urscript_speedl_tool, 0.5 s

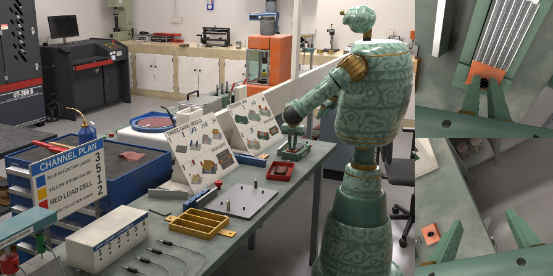R 652 725 2776, -32 90 29, 67 0 74, 66. L 431 805 2440, 0 100 0, 92 0 -38, 12. Base. Camera 1669, 0 29 96, 100 1 0

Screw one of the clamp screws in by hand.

speedl(in_tool([0.000, 0.000, 0.000, 0.00, 0.00, 0.00]), a=5) # right
rq_move(102) # right
speedl(in_tool([0.000, 0.000, -0.002, 0.00, 0.00, 0.07]), a=5) # left
rq_move(255) # left
set_base([0.000, 0.000, 0.000])
